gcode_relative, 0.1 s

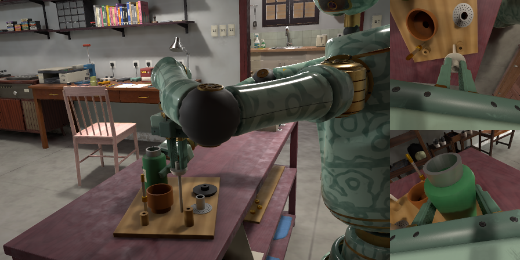R 596 229 88, 19 92 -34, 98 -21 -1, 69. L 430 332 175, -3 1 -100, -100 -5 3, 15. Base. Camera -24 963 476, 52 -81 -27, -85 -52 -5

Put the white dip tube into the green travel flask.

T1 G91 G1 X3.6 Y-5.4 Z0.5 A0.0 B0.0 C0.0 S64.0
T2 G91 G1 X8.6 Y-6.8 Z15.6 A0.2 B0.1 C1.1 S12.6
